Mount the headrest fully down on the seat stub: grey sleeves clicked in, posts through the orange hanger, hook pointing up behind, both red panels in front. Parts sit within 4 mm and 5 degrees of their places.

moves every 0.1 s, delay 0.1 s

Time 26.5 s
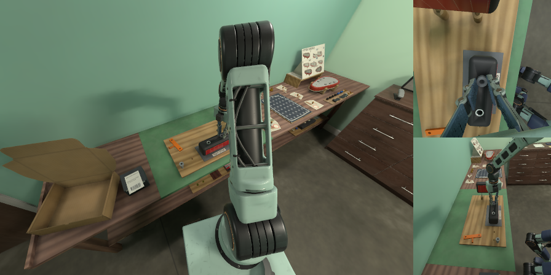C547 R521647392500600500576500435024e516522324

hold
hold
R500498500
hold
hold
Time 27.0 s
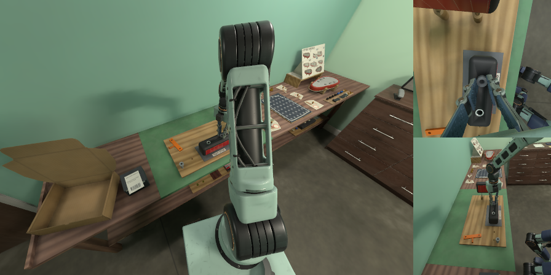C547 R521647392500600500576500435023e516522323

hold
hold
R500497500500500500520
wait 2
R500500500
hold
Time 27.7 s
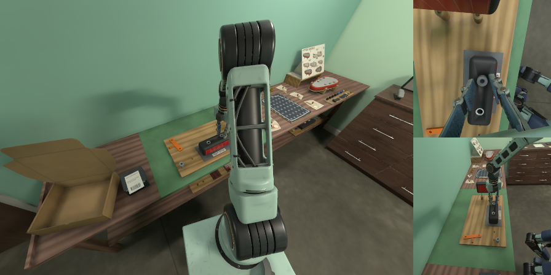C547 R521646392500600500576500435043e516522323

hold
hold
hold
R500495499
R498489498
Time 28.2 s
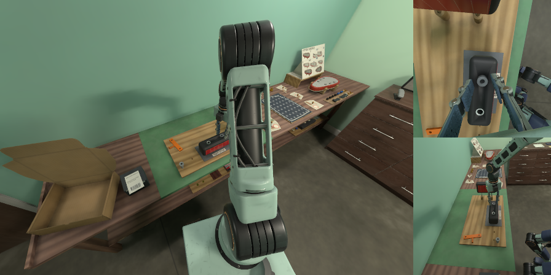C547 R521646392500600500576500435043e516521323

R489486492
R479487485
R469493477
R462499472
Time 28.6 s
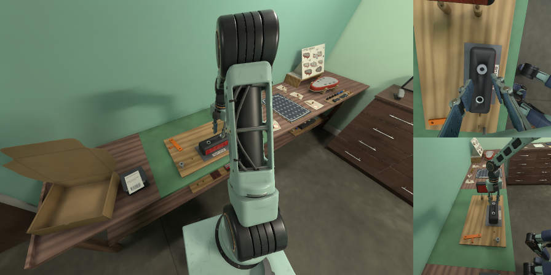C547 R512641386500600500576500435043e513517316

R459502470
R459502470
R460503470
R460503470
